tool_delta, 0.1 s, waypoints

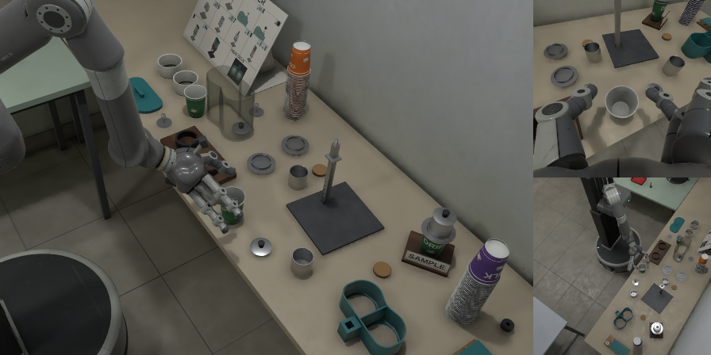R -31 1089 997, 82 56 11, 14 -1 -99, 84, tips 0 -55 176, 30 123 158, 0 52 178, -30 123 158. Base. Camera 1217, 4 73 69, 100 -6 0

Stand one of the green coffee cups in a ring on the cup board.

R475500517500500500501t500500500i500502499m500500500r500502499
